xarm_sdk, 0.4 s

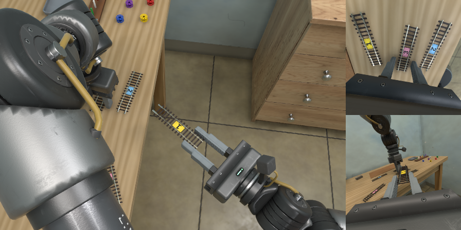R 438 351 873, 50 87 0, 87 -50 0, 29. L 521 591 792, 0 0 -100, -7 -100 0, 41. Camera 215 351 1445, 42 8 -90, 21 -98 1
right.set_servo_cartesian([438.4, 350.6, 873.4, 115.0, -89.8, 125.1])
right.set_gripper_position(226)
left.set_servo_cartesian([521.2, 591.4, 792.1, 179.9, 0.1, -4.0])
left.set_gripper_position(320)

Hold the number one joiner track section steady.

right.set_servo_cartesian([438.4, 350.6, 873.5, 115.2, -89.8, 124.8])
right.set_gripper_position(120)
left.set_servo_cartesian([521.3, 591.9, 800.7, 179.9, 0.1, -3.9])
left.set_gripper_position(331)
